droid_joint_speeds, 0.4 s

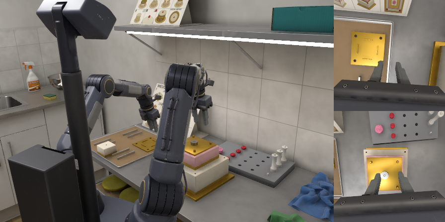R joints -36 30 -22 75 -15 72 34, 541 -124 280, 20 -5 -98, -25 -97 0, 42. L joints -14 50 -22 60 2 57 -21, 666 196 141, 24 -8 -97, -33 -94 0, 30. Torso joints 531. Base. Camera -573 -590 749, 82 47 -33, 48 -87 -3

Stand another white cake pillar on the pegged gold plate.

[0.50, 0.07, -0.03, -0.12, 0.06, -0.26, -0.48, 0.61, 0.00, 0.00, 0.00, 0.00, 0.00, 0.00, 0.00, 0.73, 0.000, 0.000, 0.000, 0.000]
